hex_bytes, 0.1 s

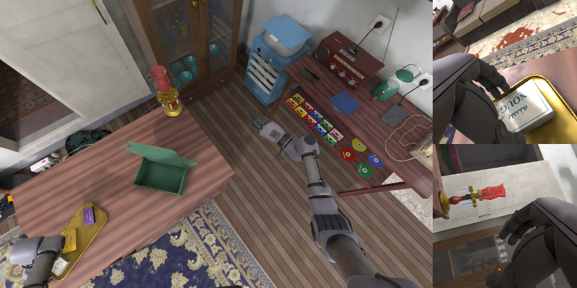R 197 753 397, -30 50 81, -82 -57 4, 50, tips 15 14 124, 23 79 125, 5 79 125, -14 79 122, -35 80 109. L -710 890 -204, 0 100 0, 47 -1 88, 62, tips 15 -8 125, 24 -85 126, 5 -85 125, -14 -86 122, -36 -85 109. Base. Camera 925, 0 93 36, 100 0 0

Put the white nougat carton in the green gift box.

8008008008008008007B780080080080080080080080080080080080080080080080280182F8008008005A3800800800800800800800800800800800800800800800800800800
